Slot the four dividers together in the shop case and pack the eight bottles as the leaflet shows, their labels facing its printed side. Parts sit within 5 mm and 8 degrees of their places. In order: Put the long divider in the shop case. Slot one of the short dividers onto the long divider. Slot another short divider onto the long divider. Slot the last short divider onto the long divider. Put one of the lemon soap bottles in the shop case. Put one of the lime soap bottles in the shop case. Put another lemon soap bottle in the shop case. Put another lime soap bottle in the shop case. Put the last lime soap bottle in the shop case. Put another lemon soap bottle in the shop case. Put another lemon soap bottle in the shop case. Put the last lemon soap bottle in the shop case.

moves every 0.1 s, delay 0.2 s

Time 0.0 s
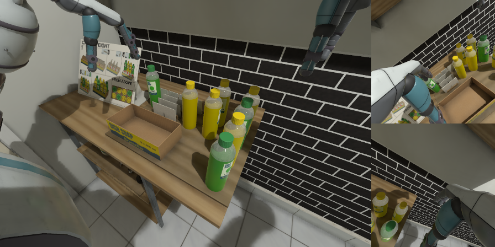C541 R568525335500600500566500575119t521486652i530630654m506630655e621527245 L443534367501600500434500424118t521514652i530370654m506370654e352563322

hold
B495500500
B482500500
B466500500
B452500501
B445500501
B447500501
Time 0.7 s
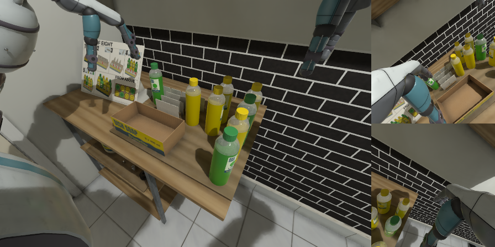C541 R568525335499600500566501575119t521486652i530630654m506630655e621526244 L443534367500600499434500424118t521514652i530370654m506370654e351563322

B457500500
B473500500
hold
hold
hold
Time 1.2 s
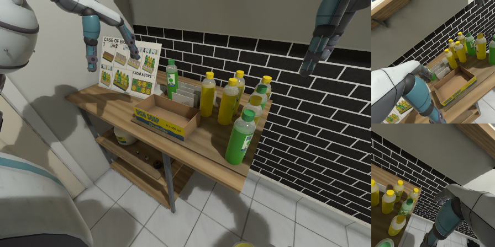C540 R568524335500600501566499575119t521486652i530630654m506630655e622527246 L443534367501600500435501424118t521514652i530370654m506370654e353564323

hold
hold
hold
hold
hold
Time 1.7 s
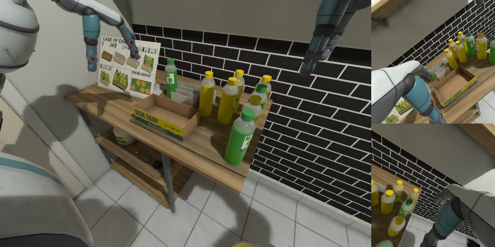C541 R568525335500600500566500575119t521486652i530630654m506630655e621527245 L443534367501600500434501424118t521514652i530370654m506370654e352563323

hold
hold
R501500496500499500500e504498494 L504502503t500499500i500501500m500501500
R503500492500497500500e508493487 L509505508t500496501i500504501m500504500
R506500486500495500500e513487477 L516509513500499500500t500493501i500507501m500508500
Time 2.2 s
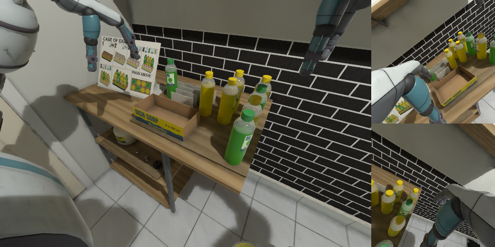C541 R568525335500600500566500576119t521486652i530630654m506630655e622526244 L443535367501600500434500424118t521513652i530371654m506370654e352563322

R508499481500494500500e517485469 L521512517t500490501i500509501m500510500
R510499475500492500500e520480459 L526514521501498500500t500489500i500510500m500511500
R512500471500490501500e521480452 L529516524t500489500i500510500m500511500
R513499468500489501500e521478445 L532518526501498499500t500489500i500510500m500511500
R514500466500489501500e519486446 L533519528502498499500t500489500i500511500m500511500
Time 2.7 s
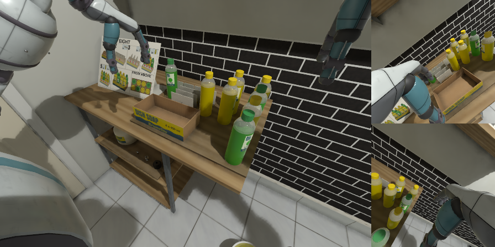C541 R572525324501600500556500583119t521486652i530630654m506630655e630518227 L454541376500600500436500423094t522499653i530385655m506384654e352555325

R513499466500489501500 L534519528t500489500i500511500m500511500
R513501467500488501500 L534520528502498498500t500489500i500510500m500512500
R513499468500488501500 L535519529502498498500t500489500i500510500m500512500
R514500467500489501500 L534519529502498498500t500490500i500511500m500512500
R514500467499489501500 L534518528503498499500t500491500i500511500m500511500
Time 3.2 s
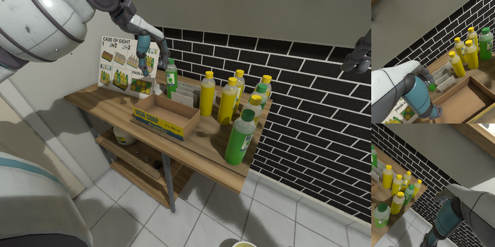C541 R578525307501600501538499593119t521486652i530630654m506630655e638518204 L471550390501600501439501421061t522483653i530401655m506402655e355538330

R513499467499489501500 L534519528t500491500i500511500m500511500
R513500467499489500500e506509459 L534519528503498498500t500491500i500511500m500511500
R513500468500489500500 L534519528t500491500i500511500m500511500
R512500470500490501500 L534519528502498498500t500490500i500506500m500505500e530467518
R510500473500491501500 L534519528t500490500i500506500m500505500e534469519
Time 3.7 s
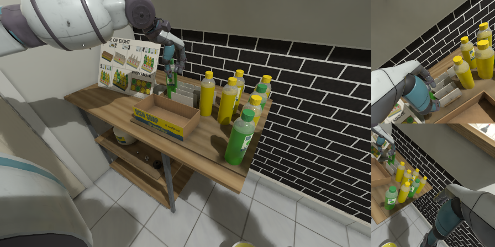C541 R585525291501600500519499598119t521486652i530630654m506630655e641523183 L489559405502600503442504419030t522469653i530418655m506419655e366515338

R510500478499492501500e501512476 L534521528502498499500t500498499i500504499m500502499
R508500481499493500500e500511483 L533520528t501491497i500511497m500507498
R507501484499494500500 L531520526502498499500t500499500i500502500m500502500
R505500487500496500500 L528519524t500498500i500501500m500499500
R503500491500497501500 L524519519502499499500t500492498i500504498m500501499
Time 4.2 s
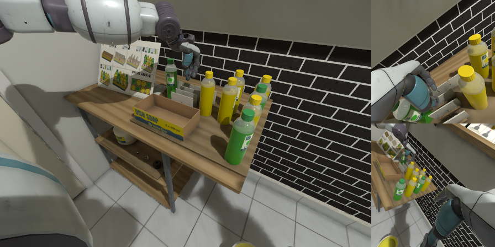C541 R589525279501600500505500600119t521486652i530630654m506630655e641528170 L506569419503600505444505417010t522458652i530429653m506426653e385501347

R502499494 L519519516t499501501i500498501m500499501
R501500498499499500500 L514518512501499499500t499500500i500500501m500500501
L510516509t500496499i500502500m500502500
L506512505t500500501i500499500m500501500
L502509502t500502501i500497500m500499500
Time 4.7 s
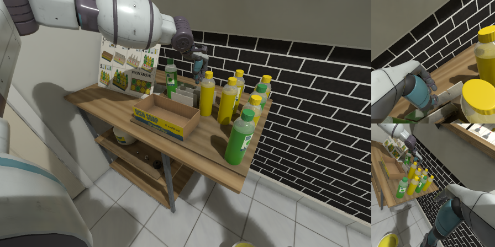C541 R590525276500600500502500600119t521486652i530630654m506630655e641529167 L515578426504600506446507416010t521457652i530428654m506425654e397498353

L500505500
L500502500m500499500
hold
R500500500
L500501500
L500505500
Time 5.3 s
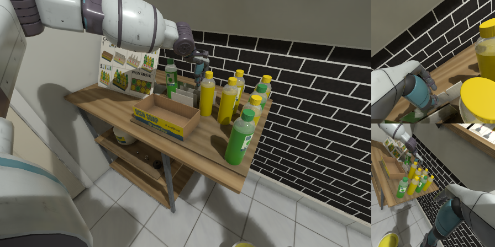C541 R590525276500600500502500600119t521486652i530630654m506630655e641529168 L516581427504600506446507416013t521459653i530425654m506425654e398499353

L500510500
L500514501
L500515502
L500513501
L500509500
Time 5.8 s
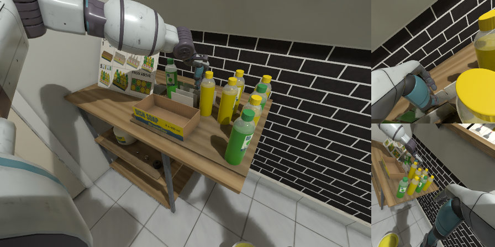C541 R590525276500600500502500600119t521486652i530630654m506630655e641529168 L516586427504600506446507416013t521459653i530425654m506425654e399500354

L500504500
hold
hold
Lt500497500i500503500m500503500
Lt500495500i500504500m500505500
Li500504500
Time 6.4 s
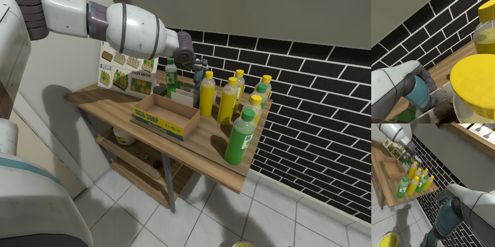C541 R590525276500600500502500600119t521486652i530630654m506630655e641529168 L516588427504600506446507416013t521459653i530425654m506425654e400501355

Lt500496500i500505500m500505500
Lt500496500i500504500m500505500
Lt500496500i500505500m500505500
Lt500501500i500505500m500501500
Lt500497499i500501499
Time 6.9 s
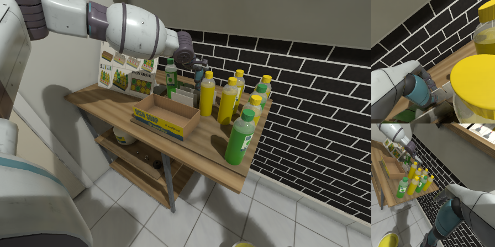C541 R590525276500600500502500600119t521486652i530630654m506630655e641529168 L516588427504600506446507416001t521453653i530432655m506432655e400501355

L500501500t501493497i500502498m500501498
Lt501491497
L500496500i500503499m500503499
L500489500t500495499i500504499
L500478500
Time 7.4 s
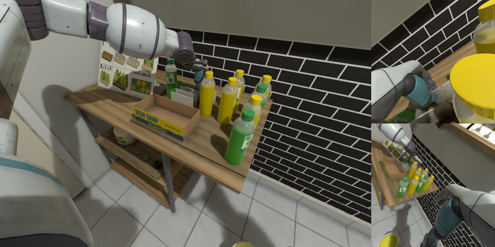C541 R590525276500600500502500600119t521486652i530630654m506630655e641529167 L516588427504600506446507416000t522451652i530432654m506432654e400501354

L500468499500501500500
L501457497500503500500t500494498
L501448494500505500500
L502442492500507500500
L502441491500508501500e492489492
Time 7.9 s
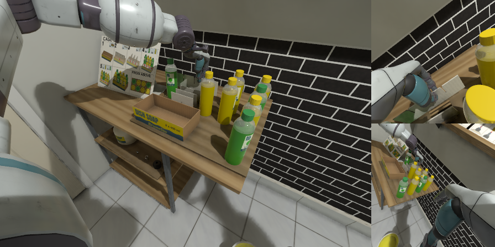C541 R590525276500600500502500600119t521486652i530630654m506630655e641529167 L516570426505600506443508419000t522452653i530432654m506433654e396496351

L502444490501508501500
L501449490501508501500
L499455490500507501500
L497461489500505501500
L496468487
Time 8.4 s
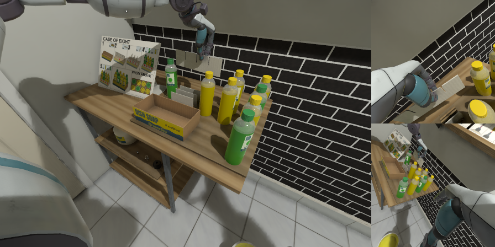C541 R590525276500600500502500600119t521486652i530630654m506630655e641529167 L516543421504600507432508427000t522452653i530432654m506433654e393491348

L494475486500501501500
L491482484
L488487481
L483493475
L478497469500499501500
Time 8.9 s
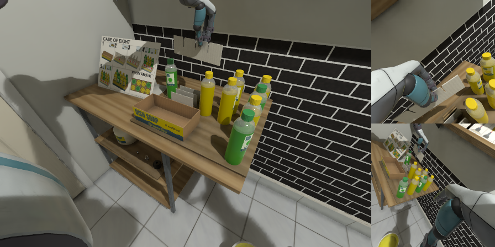C541 R590525276500600500502500600119t521486652i530630654m506630655e641529167 L512531413504600508430508429000t522452653i530432654m506433654e387489344

L476503466
L477509468501498501500e471525491
L477518468500496501500e473531493
L476527467500494501500
L474534465500493501500
